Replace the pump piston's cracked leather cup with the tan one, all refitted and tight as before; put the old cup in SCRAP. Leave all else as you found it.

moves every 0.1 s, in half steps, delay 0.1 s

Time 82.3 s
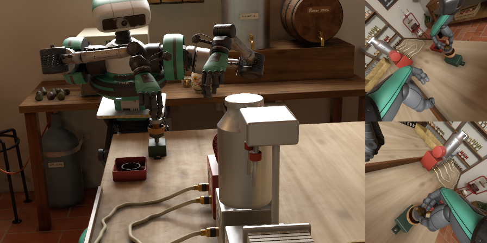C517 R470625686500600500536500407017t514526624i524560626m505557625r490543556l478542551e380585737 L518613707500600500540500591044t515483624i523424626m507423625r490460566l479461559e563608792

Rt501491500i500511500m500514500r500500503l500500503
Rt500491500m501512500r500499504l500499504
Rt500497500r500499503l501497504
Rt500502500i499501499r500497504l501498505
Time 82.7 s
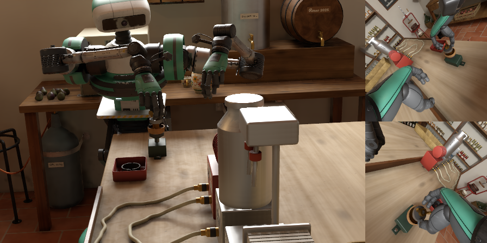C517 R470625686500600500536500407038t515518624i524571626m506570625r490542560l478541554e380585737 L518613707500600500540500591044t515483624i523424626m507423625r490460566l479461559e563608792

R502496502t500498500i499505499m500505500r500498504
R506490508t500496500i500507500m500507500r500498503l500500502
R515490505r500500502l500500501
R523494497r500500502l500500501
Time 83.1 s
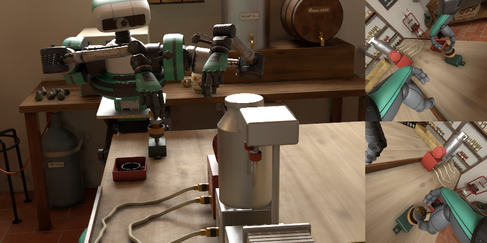C517 R471624687500600500536500407046t515516624i524577625m506577625r490539564l478539559e381585737 L518613707500600500540500591044t515483624i523424626m507423625r490460566l479461559e563608792

R529500488e532494503
R530500476
R524500466
R516500456t500502500
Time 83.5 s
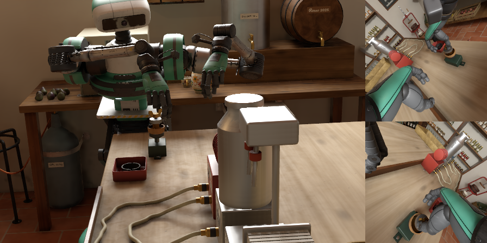C517 R477623683500600500536500407051t515512624i524578626m506578625r490540566l478539559e388584738 L518613707500600500540500591044t515483624i523424626m507423625r490460566l479461559e563608792

R500500453t500504500
R479500456t500506500
R458500470t499506500
R444498493t498505500
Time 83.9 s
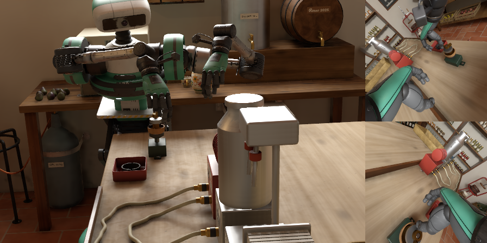C517 R476623674500600500536500407049t517514624i524578626m506578625r490540566l478539559e393586738 L518613707500600500540500591044t515483624i523424626m507423625r490460566l479461559e563608792

R447498519t497503500
R462500543e441492499
R488500553t497498500e463488502
R517500553
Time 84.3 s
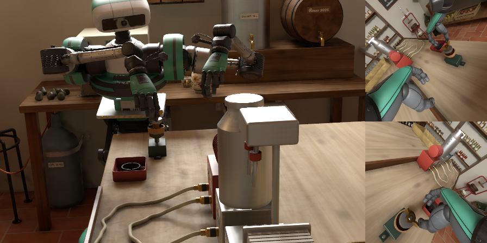C517 R466624679500600500536500407043t514520624i524578626m506578625r490540566l478539559e381585737 L518613707500600500540500591044t515483624i523424626m507423625r490460566l479461559e563608792

R540500540t500496501
R553500518t502496501
R553500492t503496500
R544500469
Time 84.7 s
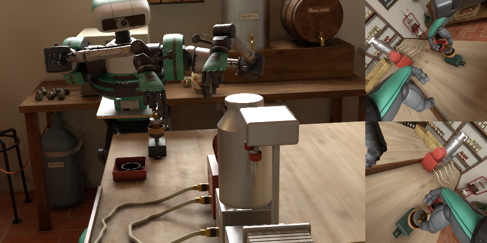C517 R474624685500600500536500407048t511515625i524578626m506578625r490540566l478539559e384584738 L518613707500600500540500591044t515483624i523424626m507423625r490460566l479461559e563608792

R523500454t505500500
R496500446t504503500
R469500454t502505500
R451500472t500506500e462498495
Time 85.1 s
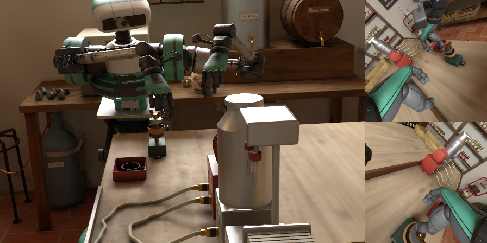C517 R477624676500600500536500407052t518511625i524578626m506578625r490540566l478539559e393586738 L518613707500600500540500591044t515483624i523424626m507423625r490460566l479461559e563608792

R445500498t498506500e442496495
R448500523t496504499e435496496
R466500541t495501499e445496500
R490498553t496498500e467494501
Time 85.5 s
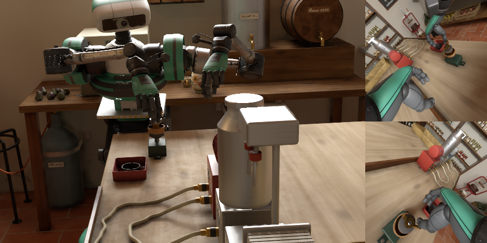C517 R467624677500600500536500407043t517520624i524578626m506578625r490540566l478539559e383586737 L518613707500600500540500591044t515483624i523424626m507423625r490460566l479461559e563608792

R519498551t497496500e498492502
R543502538t499496500
R554500514t500496500
R552502487t502497501
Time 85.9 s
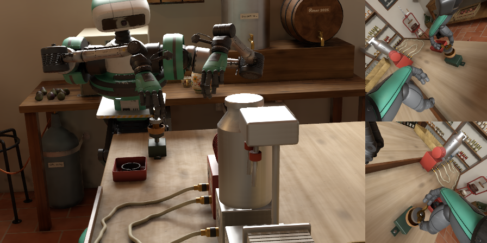C517 R472624685500600500536500407046t512517624i524578626m506578625r490540566l478539559e381584738 L518613707500600500540500591044t515483624i523424626m507423625r490460566l479461559e563608792

R539500466t504498501
R519500451t505501501
R494500447t504504500
R467500456t502506500
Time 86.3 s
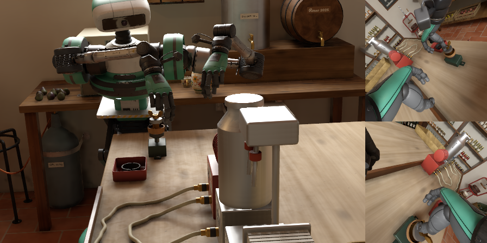C517 R479624678500600500536500407053t515510625i524578626m506578625r490540566l478539559e392586738 L518613707500600500540500591044t515483624i523424626m507423625r490460566l479461559e563608792

R450500476
R442500501t498505499e442496493
R451500526t497503499e435492498
R469500544t496500500e447492500
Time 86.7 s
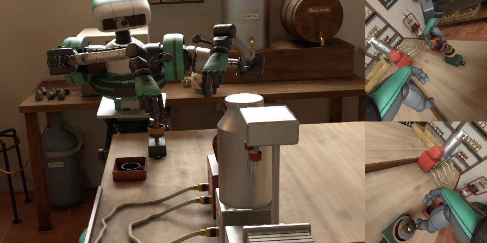C517 R469624675500600500536500407045t518518624i524578626m506578625r490540566l478539559e386586737 L518613707500600500540500591044t515483624i523424626m507423625r490460566l479461559e563608792

R496500552t496498500
R521498550t497496500
R542500534t499496500
R555500512t501496500
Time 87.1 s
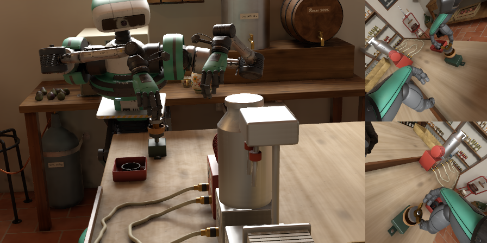C517 R469624684500600500536500407045t512518624i524578626m506578625r490540566l478539559e380585738 L518613707500600500540500591044t515483624i523424626m507423625r490460566l479461559e563608792

R553500485
R539500464t504498501
R515500450t505501501
R490500446t504504501
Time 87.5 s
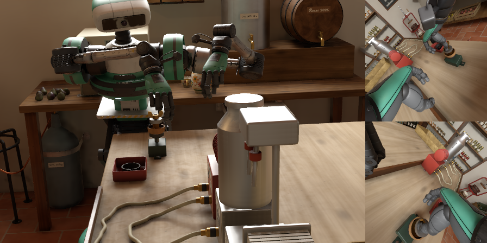C517 R479624680500600500536500407053t514510624i524578626m506578625r490540566l478539559e391586738 L518613707500600500540500591044t515483624i523424626m507423625r490460566l479461559e563608792

R464500459t502506500
R448500478t500507500e456498494
R444500504t498506499e440494495
R450500530t496503499e437494496
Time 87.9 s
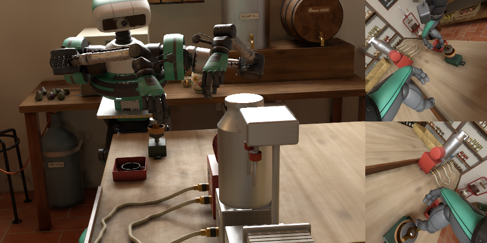C517 R471624673500600500536500407047t519516625i524578626m506578625r490540566l478539559e389586738 L518613707500600500540500591044t515483624i523424626m507423625r490460566l479461559e563608792

R473500547t495500500e449494501
R500500553t496497500
R522500546t498496500
R538500531t500495500
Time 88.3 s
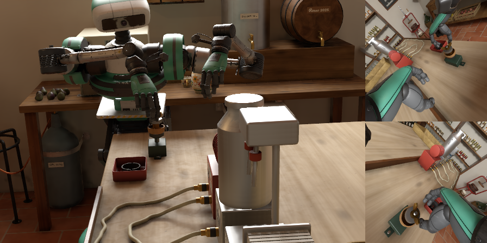C517 R468624683500600500536499407044t513519624i524578626m506578625r490540566l478539559e379585737 L518613707500600500540500591044t515483624i523424626m507423625r490460566l479461559e563608792

R542500512
R538498496t502496501
R529498488
R522500483t505500500
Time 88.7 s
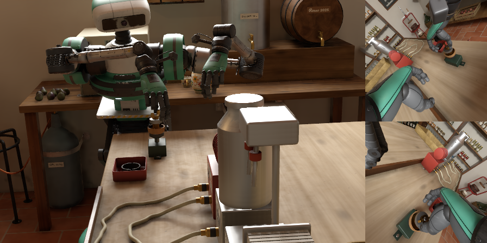C517 R475624684500600500536500407051t511512624i524578626m506578625r490540566l478539559e386585738 L518613707500600500540500591044t515483624i523424626m507423625r490460566l479461559e563608792

R515500481t506503500
R509500479t506505500
R506500483t505508500
Rt505512500
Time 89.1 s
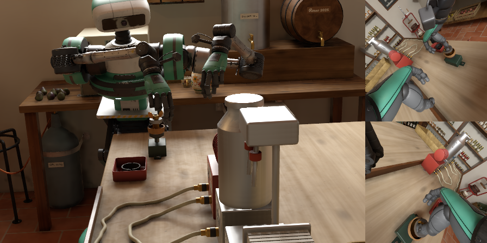C517 R478625681500600500536500407057t514506624i524578626m506578625r490540566l478539559e391586738 L518613707500600500540500591044t515483624i523424626m507423625r490460566l479461559e563608792

R501500494t505515500
Rt505517500
Rt505519499
Rt505520499
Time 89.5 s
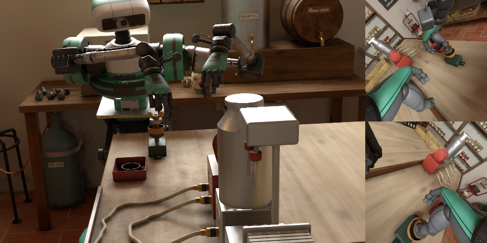C517 R478624680500600500536500407056t514507624i524578626m506578625r490540566l478539559e391586738 L518613707500600500540500591044t515483624i523424626m507423625r490460566l479461559e563608792

Rt505521498
Rt504521498
Rt504522498
R502488492t504516499i500506500m500506500
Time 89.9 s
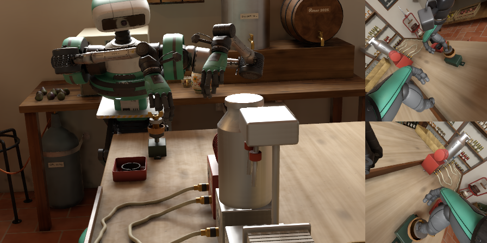C517 R478625681500600500536500407054t515509624i524578626m506578625r490540566l478539559e391586738 L518613707500600500540500591044t515483624i523424626m507423625r490460566l479461559e563608792

R502464492
R497440497e502462509
R487426505500500500500t499514498e493444513
R468430523t497498500e467448511
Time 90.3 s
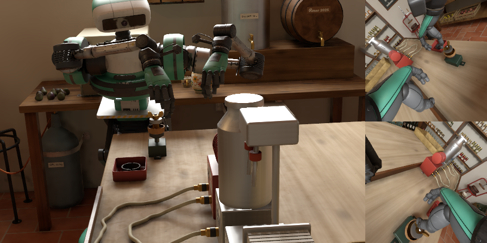C517 R478616680500600500536500407047t519522624i524584626m506584625r490540566l478539559e392582739 L518613707500600500540500591044t515483624i523424626m507423625r490460566l479461559e563608792

R445446545t496488501
R429464560t497487501
R424470565
R423474567
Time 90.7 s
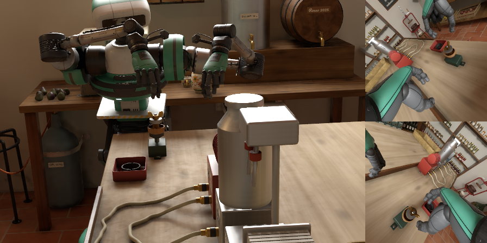C517 R466606690500600500536500407057t516512625i524584626m506584625r490540566l478539559e380574740 L518613707500600500540500591044t515483624i523424626m507423625r490460566l479461559e563608791

R424476565
R431480558500500502500
R447484545
R465490529
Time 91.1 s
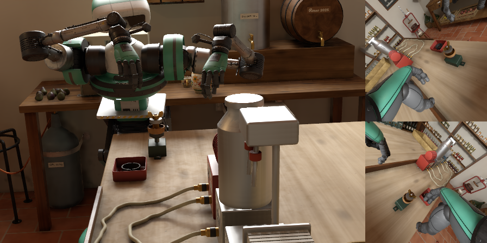C517 R452601703501600499536499407059t515510624i524584626m506584625r490540566l478539559e362573744 L518613707500600500540500591044t515483624i523424626m507423625r490460566l479461559e563608791

R485496513
hold
hold
hold
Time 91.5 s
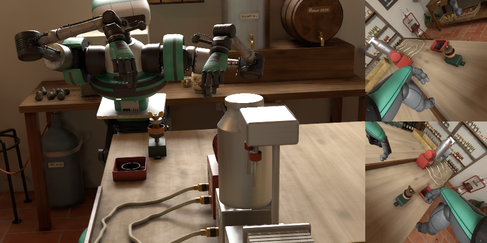C517 R449600706500600500536500407059t515510624i524584626m506584625r490540566l478539559e357572745 L518613707500600500540500591044t515483624i523424626m507423625r490460566l479461559e563608791

R498498502
hold
hold
hold
hold
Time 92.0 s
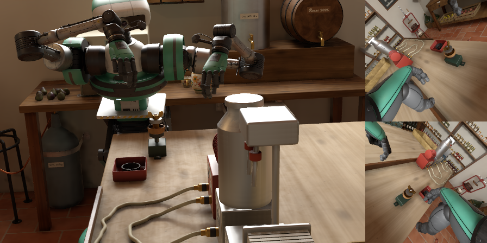C517 R448600706500600500536500407059t515510624i524584626m506584625r490540566l478539559e357572745 L518613707500600500540500591044t515483624i523424626m507423625r490460566l479461559e563608791

hold
hold
hold
hold
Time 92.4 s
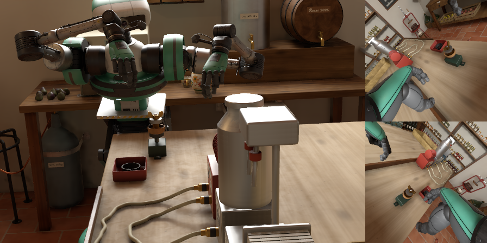C517 R448600706500600500536500407059t515510624i524584626m506584625r490540566l478539559e357572745 L518613707500600500540500591044t515483624i523424626m507423625r490460566l479461559e563608791

hold
hold
hold
hold
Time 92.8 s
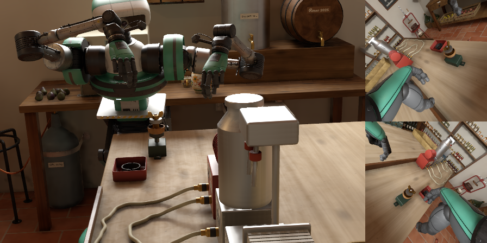C517 R448600706500600500536500407059t515510624i524584626m506584625r490540566l478539559e357572745 L518613707500600500540500591044t515483624i523424626m507423625r490460566l479461559e563608791

done
